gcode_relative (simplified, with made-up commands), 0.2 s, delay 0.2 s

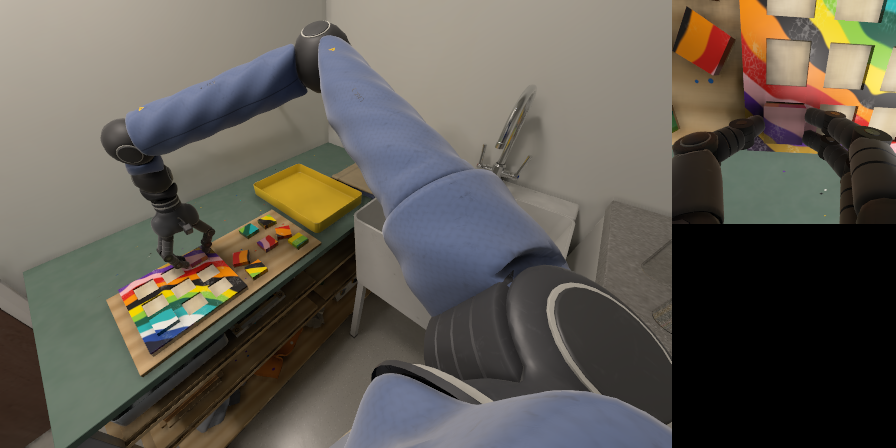R 791 -87 57, 0 0 -100, -9 100 0, 45, tips 0 -34 176, 15 33 178, -15 34 178. Head -42 40. Camera 120 -61 615, 57 -51 -65, -67 -74 0

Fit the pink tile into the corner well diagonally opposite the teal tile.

G91 G1 X0.5 Y-0.3 Z-1.1 A0.0 B0.0 C0.0 S51.7
M100 (thumb) 0.0 -2.9 0.4
M100 (index) 0.0 2.8 0.3
M100 (middle) 0.0 2.7 0.3
